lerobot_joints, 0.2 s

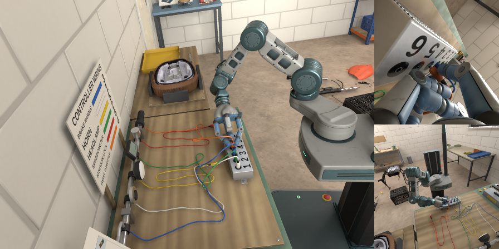R joints 58 -43 45 109 -69 36 -74, 449 52 70, -19 84 -51, -3 52 86, 0, tips 0 18 133, 16 0 161, 0 -20 97, -12 0 158. Torso joints 542. Base. Camera 439 866 790, 17 -78 -60, -98 -12 -12
{"j1.pos": 58.4, "j2.pos": -42.9, "j3.pos": 45.0, "j4.pos": 109.4, "j5.pos": -69.3, "j6.pos": 36.1, "j7.pos": -74.2, "grip.pos": 0, "thumb_x.pos": 0.0, "thumb_y.pos": 18.4, "thumb_z.pos": 132.6, "index_x.pos": 16.1, "index_y.pos": 0.0, "index_z.pos": 160.6, "middle_x.pos": 0.0, "middle_y.pos": -19.5, "middle_z.pos": 97.0, "ring_x.pos": -11.8, "ring_y.pos": 0.0, "ring_z.pos": 157.6, "t1.pos": 541.8, "forward.pos": 0.0, "left.pos": 0.0, "turn_left.pos": 0.0}

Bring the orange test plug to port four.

{"j1.pos": 58.4, "j2.pos": -43.3, "j3.pos": 45.3, "j4.pos": 109.6, "j5.pos": -68.6, "j6.pos": 35.7, "j7.pos": -74.7, "grip.pos": 0, "thumb_x.pos": 0.0, "thumb_y.pos": 25.1, "thumb_z.pos": 126.4, "index_x.pos": 0.9, "index_y.pos": 0.0, "index_z.pos": 153.5, "middle_x.pos": 0.0, "middle_y.pos": -23.4, "middle_z.pos": 98.0, "ring_x.pos": 1.3, "ring_y.pos": 0.0, "ring_z.pos": 150.4, "t1.pos": 541.5, "forward.pos": 0.0, "left.pos": 0.0, "turn_left.pos": 0.0}
